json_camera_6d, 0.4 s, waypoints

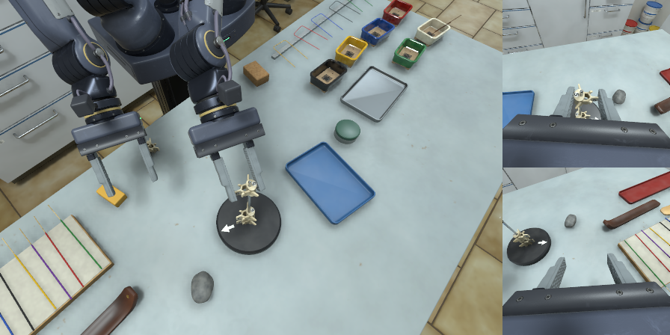R -224 28 546, 29 93 21, -92 34 -21, 70. L -10 35 480, 32 94 13, -91 34 -22, 39. Camera 611, 2 -50 -87
{"right": {"position": [-0.224, 0.028, 0.546], "rotation": [0.270, 0.131, -0.954, -0.917, 0.338, -0.213], "gripper": 0.070}, "left": {"position": [-0.010, 0.035, 0.480], "rotation": [0.248, 0.048, -0.968, -0.914, 0.343, -0.217], "gripper": 0.039}}

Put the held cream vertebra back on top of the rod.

{"right": {"position": [-0.224, 0.028, 0.546], "rotation": [0.272, 0.131, -0.953, -0.917, 0.337, -0.215], "gripper": 0.070}, "left": {"position": [-0.011, 0.072, 0.546], "rotation": [0.247, 0.047, -0.968, -0.914, 0.343, -0.216], "gripper": 0.034}}
